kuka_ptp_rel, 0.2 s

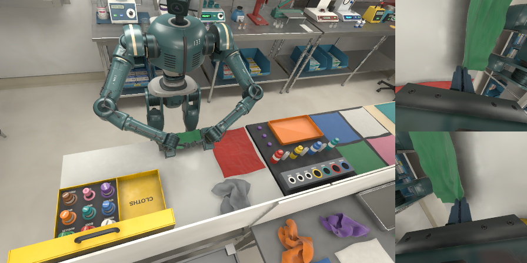R joints 61 30 -86 87 86 -92 -34, 374 -132 49, -42 0 -91, 91 0 -42, 2. L joints 64 20 -91 81 89 -90 -30, 375 70 50, -43 2 -91, -90 2 43, 2. Torso joints 488. Base. Camera 961 -267 961, -57 28 -77, 30 94 13

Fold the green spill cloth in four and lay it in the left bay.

R: PTP_REL {A1 0.25, A2 -2.68, A3 0.30, A4 -6.47, A5 -0.29, A6 0.14, A7 -3.89}
R: GRIP(0.0)
L: PTP_REL {A1 0.18, A2 -2.58, A3 0.18, A4 -6.52, A5 -0.54, A6 -0.21, A7 -3.74}
L: GRIP(0.0)
